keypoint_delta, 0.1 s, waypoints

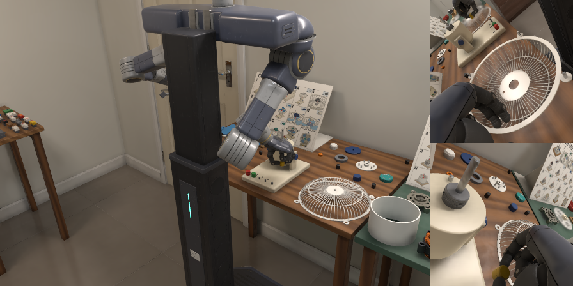R 210 726 1268, 7 100 0, 99 -7 8, 5, tips 18 32 106, 18 60 108, 7 45 63, -10 43 56, -22 42 51. L -146 718 1654, 0 100 0, -71 0 70, 26, tips 15 -26 125, 24 -67 125, 6 -67 125, -9 -40 66, -21 -39 60. Base. Camera 811, -3 44 90, 100 6 0

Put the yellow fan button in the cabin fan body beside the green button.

R425515500505500500495500500t500506497i502491495m500500500r500499501l501499500 L500500500496500503503500498t500501500i500501500m500500500r500500500l500500500 B501500500
